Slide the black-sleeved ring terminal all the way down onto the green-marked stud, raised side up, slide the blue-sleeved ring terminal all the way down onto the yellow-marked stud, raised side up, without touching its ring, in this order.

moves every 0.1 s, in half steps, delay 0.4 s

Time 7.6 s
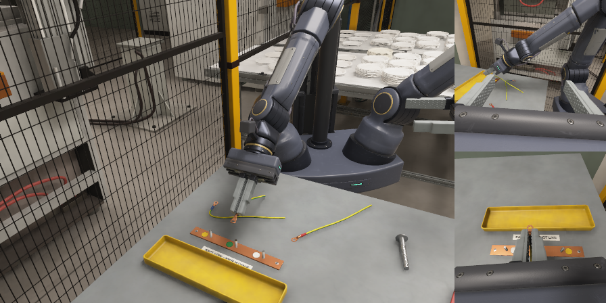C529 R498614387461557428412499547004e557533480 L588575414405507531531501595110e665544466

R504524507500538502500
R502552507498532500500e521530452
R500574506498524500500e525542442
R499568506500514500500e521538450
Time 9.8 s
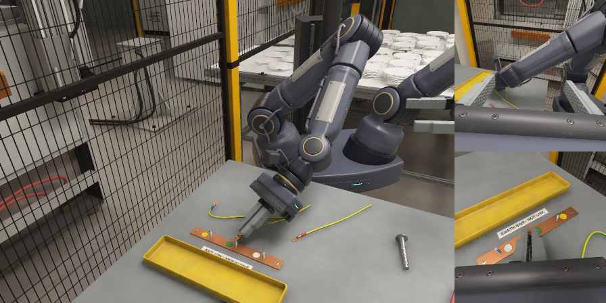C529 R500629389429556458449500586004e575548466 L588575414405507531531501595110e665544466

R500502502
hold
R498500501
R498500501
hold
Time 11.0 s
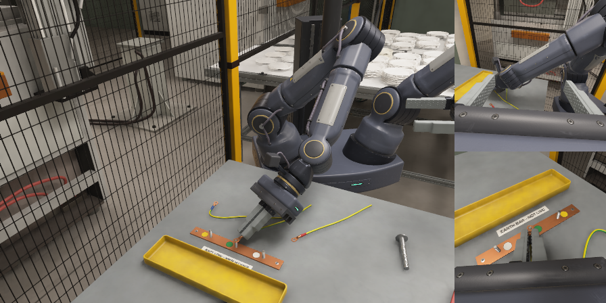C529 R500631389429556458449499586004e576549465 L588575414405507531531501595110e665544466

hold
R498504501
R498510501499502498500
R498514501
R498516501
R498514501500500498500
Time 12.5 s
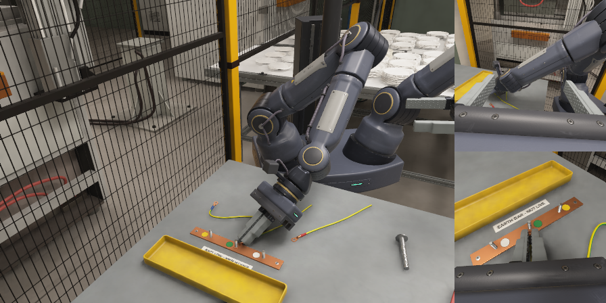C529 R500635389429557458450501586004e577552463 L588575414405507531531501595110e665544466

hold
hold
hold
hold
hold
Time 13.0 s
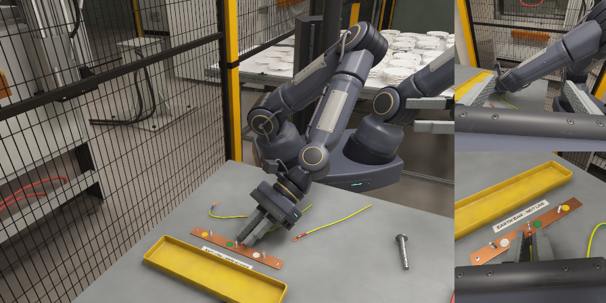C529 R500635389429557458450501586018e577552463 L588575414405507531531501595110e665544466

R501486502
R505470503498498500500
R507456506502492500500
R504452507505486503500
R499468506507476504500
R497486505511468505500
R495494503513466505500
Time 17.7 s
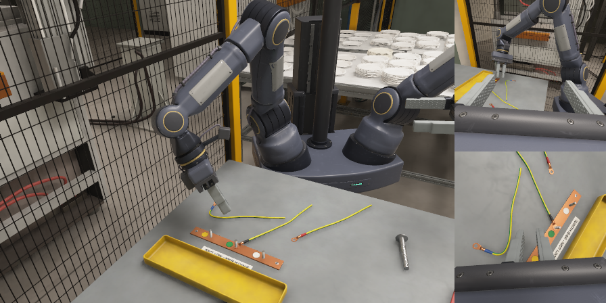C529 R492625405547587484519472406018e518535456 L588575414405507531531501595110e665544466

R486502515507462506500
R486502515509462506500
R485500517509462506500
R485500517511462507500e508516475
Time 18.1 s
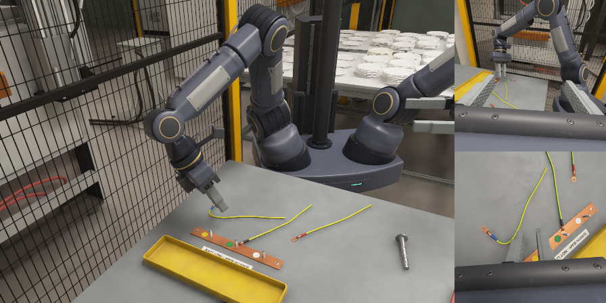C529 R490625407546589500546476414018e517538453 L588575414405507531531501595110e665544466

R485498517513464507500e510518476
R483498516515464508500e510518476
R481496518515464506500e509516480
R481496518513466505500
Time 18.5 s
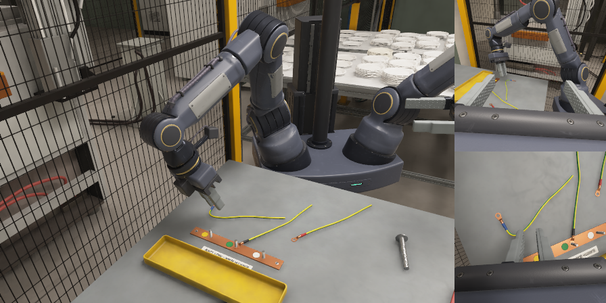C529 R487626410539590517569484430018e516540449 L588575414405507531531501595110e665544466

R484498514513470507500
R489498512509478506500
R494498507505488503500
R497498505504494501500
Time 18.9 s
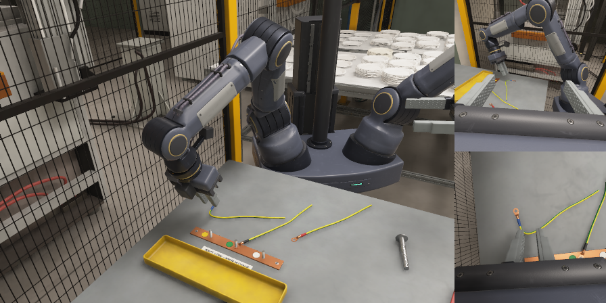C529 R483626414528589535586493449018e518544444 L588575414405507531531501595110e665544466

R500498502
hold
hold
hold
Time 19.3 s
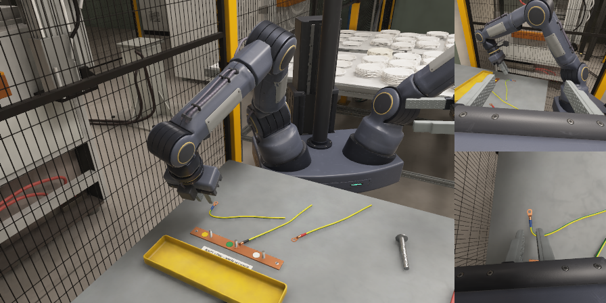C529 R480625416518588545593500464018e520545443 L588575414405507531531501595110e665544466

hold
R501500502
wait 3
R503508511
R509520521
R515538531498500500500
R515548537
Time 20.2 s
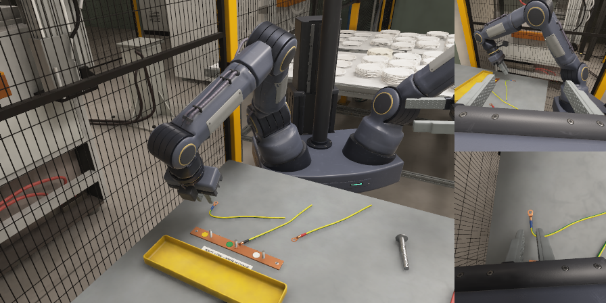C529 R480625416517587546594500465018e520545442 L588575414405507531531501595110e665544466

R511542530
R506528516
R503514505
hold
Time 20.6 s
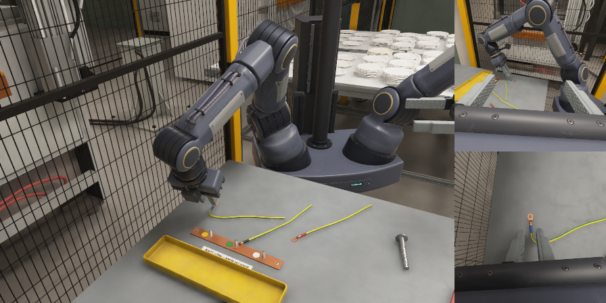C529 R482630419517587546594500465018e521544443 L588575414405507531531501595110e665544466

hold
R500502502500500500482
hold
hold
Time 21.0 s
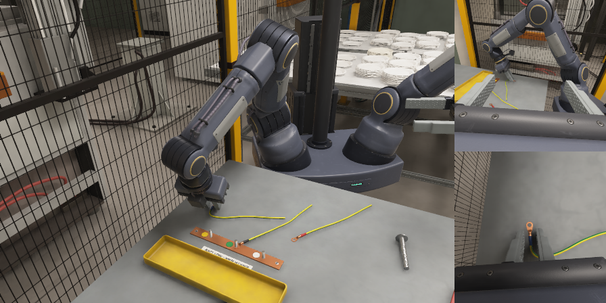C529 R484636423517587545594500465018e521544443 L588575414405507531531501595110e665544466

hold
hold
hold
hold
hold
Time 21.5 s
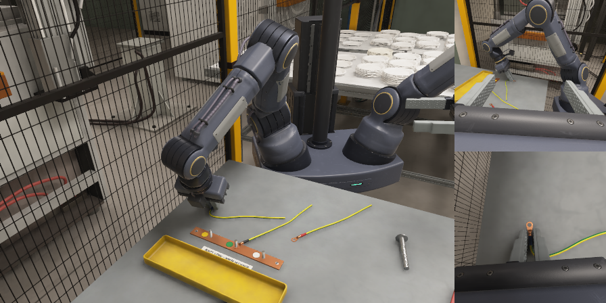C529 R484636423517587545594500465005e521544443 L588575414405507531531501595110e665544466

R500492502e508500500
R500476502
R502450500
R500428500
R500410500500502500500
R499402496e503478530
R498406475500508502500
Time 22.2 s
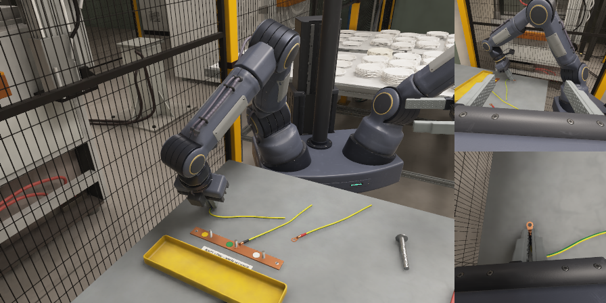C529 R484634423517587545594500465004e522544444 L588575414405507531531501595110e665544466

R496422450497514503500
R493454422495520505500
R491484405495522505500
R490510401495524505500
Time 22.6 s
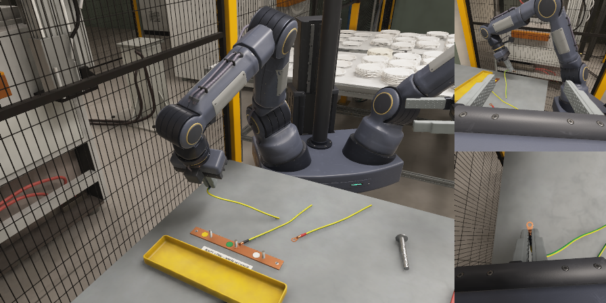C529 R483617422517588545593500464004e522538451 L588575414405507531531501595110e665544466

R493530407497522505500
R495560437501516504500e486566441
R498582468506510501500e496558451
R499586489508504502500
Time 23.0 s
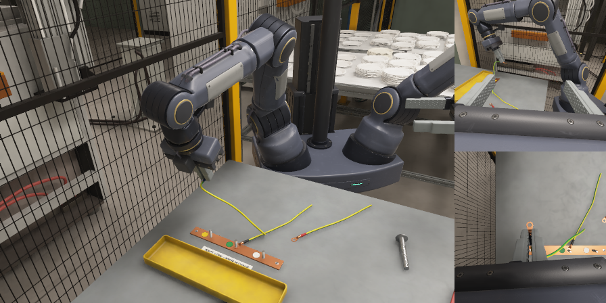C529 R482606407520590540588502453004e520543444 L588575414405507531531501595110e665544466

R499578496508502502500
R500554500
R500532502
R501514502
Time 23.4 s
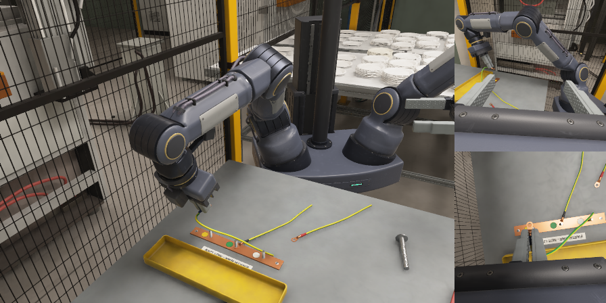C529 R481617393522590539582505443004e517556432 L588575414405507531531501595110e665544466

hold
hold
hold
R500500500
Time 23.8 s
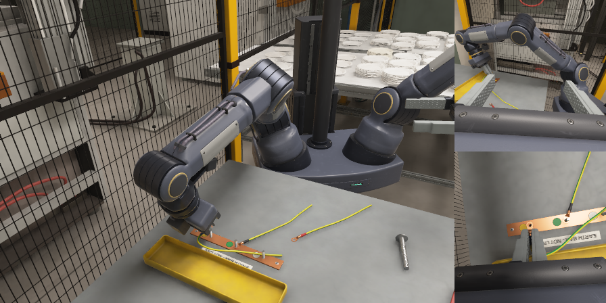C529 R481629393521588542581508442004e517562428 L588575414405507531531501595110e665544466

R500502500
R500504502
hold
R500500502
hold
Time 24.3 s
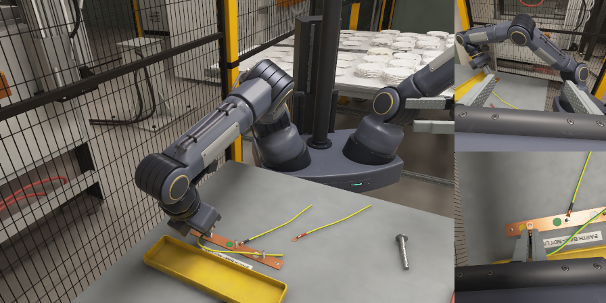C529 R481630393521588542581508442004e517562428 L588575414405507531531501595110e665544466

hold
R501500502
hold
R500500502
R500500502500500498500
hold
R500502502
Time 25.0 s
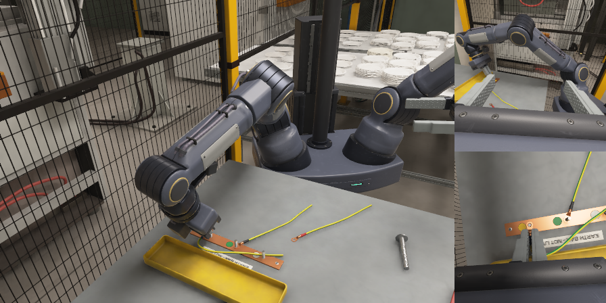C529 R481631392521588542581508442004e517562428 L588575414405507531531501595110e665544466

hold
R501500502
hold
hold
R500504502
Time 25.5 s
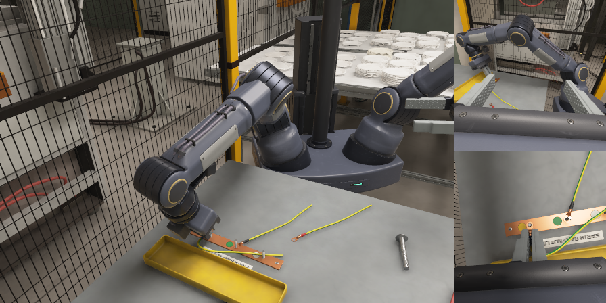C529 R481631392522588542581507442004e516563427 L588575414405507531531501595110e665544466

R500510502
R501516502
R501516502
R501512502
R501508502
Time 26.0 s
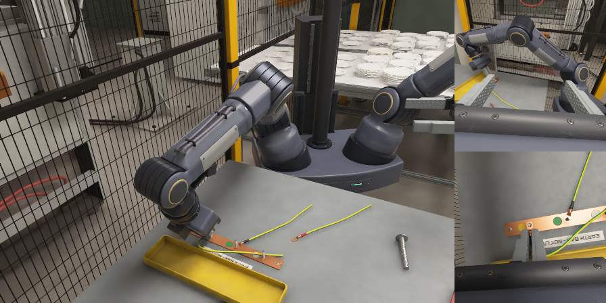C529 R481632392522588542581507442004e516563427 L588575414405507531531501595110e665544466

R501504502
hold
hold
R501502502500500500514
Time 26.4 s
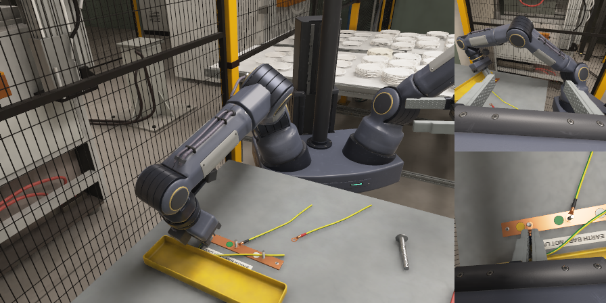C529 R481635392522588542581507442004e516564427 L588575414405507531531501595110e665544466

hold
hold
hold
R500498502
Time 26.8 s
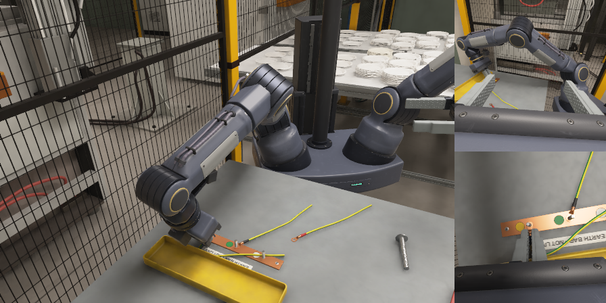C529 R481635392522588542581507442004e516564427 L588575414405507531531501595110e665544466

hold
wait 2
R500488500
R498474500
R497456497
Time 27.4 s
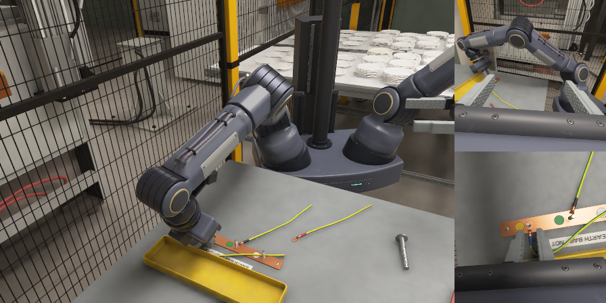C529 R481636392522588542581507442018e516564427 L588575414405507531531501595110e665544466

R498440500496500501500e499484510
R503424511489500501500e513458528
R512418524485498502500
R515418531483498502500
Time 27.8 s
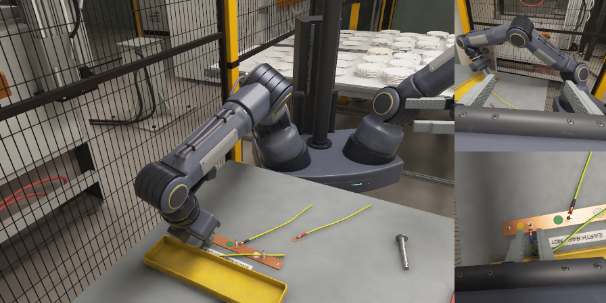C529 R481633392522588542581507442018e516564427 L588575414405507531531501595110e665544466

R515430529485500500500
R510450519489500501500
R505470512494500500500
R502484507
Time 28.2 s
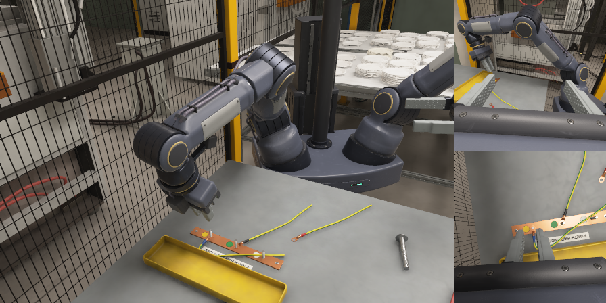C529 R482617395520592535582504442018e518555433 L588575414405507531531501595110e665544466

R501494504500500500500
hold
hold
hold
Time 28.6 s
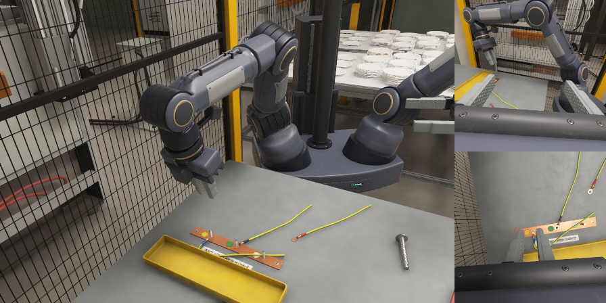C529 R484608398520594528581500442018e520545443 L588575414405507531531501595110e665544466

hold
hold
hold
hold
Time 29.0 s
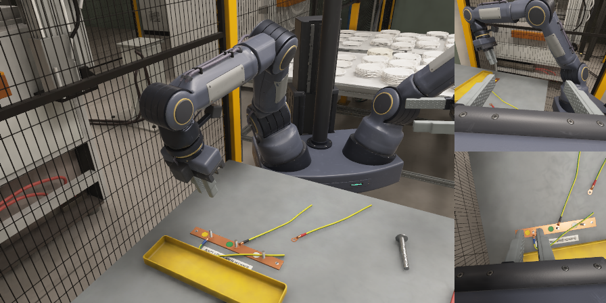C529 R484607398520594528581500442018e520545443 L588575414405507531531501595110e665544466

hold
hold
hold
hold
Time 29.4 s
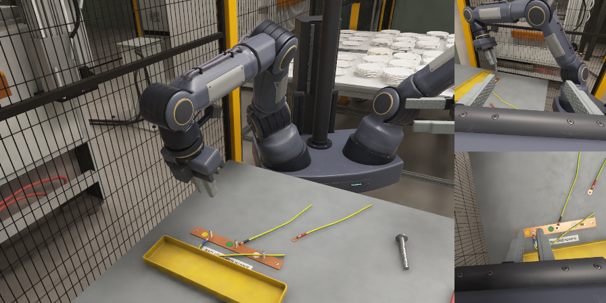C529 R484607398520594528582500442018e520545443 L588575414405507531531501595110e665544466

hold
hold
hold
hold
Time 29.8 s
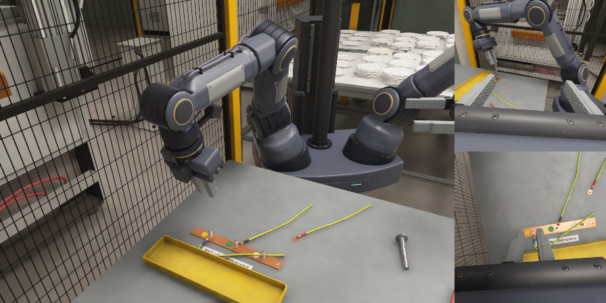C529 R484607398520594528582500442018e520545443 L588575414405507531531501595110e665544466

done
